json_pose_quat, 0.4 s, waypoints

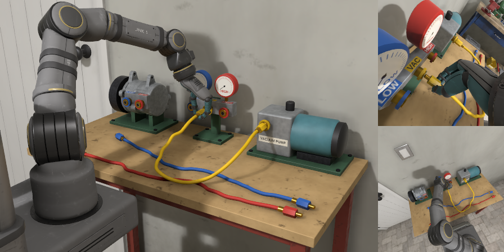R 536 -35 103, 21 24 -95, -7 -96 -26, 11, tips 12 26 105, 17 50 106, 4 48 106. Base. Camera -489 -689 513, 78 53 -35, 55 -83 -2
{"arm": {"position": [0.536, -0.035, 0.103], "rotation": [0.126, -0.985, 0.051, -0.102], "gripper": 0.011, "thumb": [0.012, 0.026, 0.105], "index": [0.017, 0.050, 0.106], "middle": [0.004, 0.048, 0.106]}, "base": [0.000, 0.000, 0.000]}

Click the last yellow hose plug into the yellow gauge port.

{"arm": {"position": [0.545, -0.036, 0.105], "rotation": [0.124, -0.989, 0.043, -0.070], "gripper": 0.000, "thumb": [0.015, 0.052, 0.094], "index": [0.017, 0.033, 0.099], "middle": [0.004, 0.039, 0.101]}}
